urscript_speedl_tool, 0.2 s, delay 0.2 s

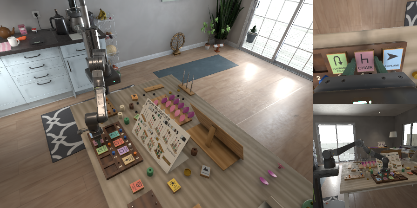R -375 1008 762, 0 100 0, -54 0 84, 53. Base. Camera 1042, 2 65 76, 100 -3 0

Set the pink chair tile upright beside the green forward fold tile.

speedl(in_tool([0.000, 0.000, 0.000, 0.03, 0.03, 0.00]), a=5)
rq_move(97)
set_base([0.000, 0.000, 0.00])
